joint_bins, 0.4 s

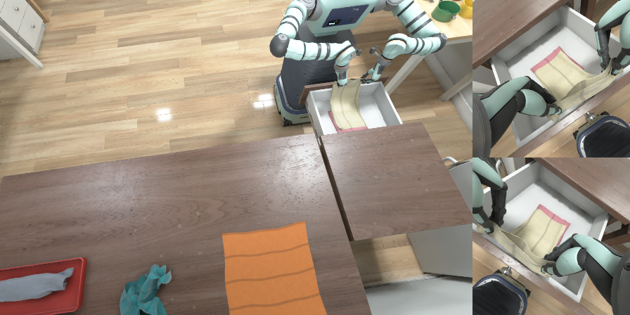R joints 99 60 -78 125 104 -83 121, 435 -57 820, -45 26 -85, 88 0 -47, 0, tips 12 31 106, 22 39 104, 4 42 106. L joints 73 50 -46 125 110 -116 128, 434 66 820, -46 -25 -85, -88 0 47, 0, tips 13 -33 106, 17 -45 106, 3 -42 107. Torso joints 120. Base. Camera 1172 -670 1756, -39 2 -92, 14 99 -4

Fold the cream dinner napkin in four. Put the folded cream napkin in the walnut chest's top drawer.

119 118 128 99 126 133 104 0 128 128 128 128 128 128 128 128 128 117 118 134 101 115 131 101 0 128 128 128 128 128 128 128 128 128 128 128 128 128
